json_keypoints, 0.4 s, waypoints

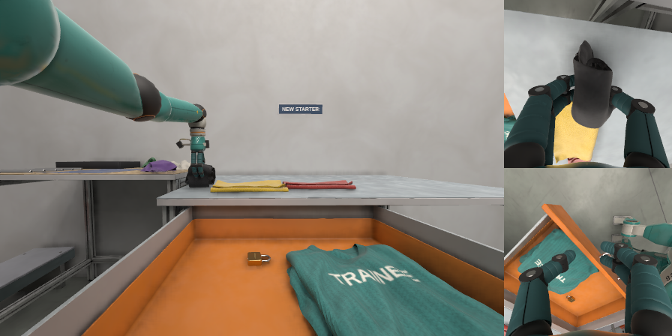R 393 -183 260, -1 0 -100, -100 0 1, 36, tips 0 -27 145, 12 26 146, -12 26 147. L 609 615 220, 9 5 -99, 79 61 10, 21, tips 0 24 145, 12 -15 146, -12 -15 146. Base. Head 34 3. Camera 164 52 275, 82 57 -5, 57 -82 0
{"right": {"points": [394.4, -183.7, 379.7, 421.5, -183.3, 259.5, 365.4, -183.3, 260.0], "thumb": [0.0, -27.2, 145.1], "index": [11.5, 26.2, 146.4], "middle": [-11.5, 25.7, 146.7]}, "left": {"points": [597.6, 608.5, 339.1, 624.9, 627.2, 221.9, 592.5, 602.0, 217.6], "thumb": [0.0, 23.7, 144.6], "index": [11.5, -14.5, 145.8], "middle": [-11.5, -14.9, 145.9]}, "base": [0.0, 0.0, 0.000], "head": [0.602, 0.050]}

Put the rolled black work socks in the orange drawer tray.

{"right": {"points": [394.1, -183.5, 379.6, 421.2, -183.0, 259.4, 365.1, -183.1, 259.8], "thumb": [0.0, -27.8, 145.1], "index": [11.5, 26.7, 146.3], "middle": [-11.5, 26.9, 146.6]}, "left": {"points": [590.4, 602.0, 355.1, 619.0, 621.8, 238.5, 587.0, 597.0, 233.5], "thumb": [0.0, 23.2, 144.9], "index": [11.5, -14.2, 146.4], "middle": [-11.5, -14.4, 146.3]}, "base": [0.0, -0.2, 0.000], "head": [0.600, 0.050]}
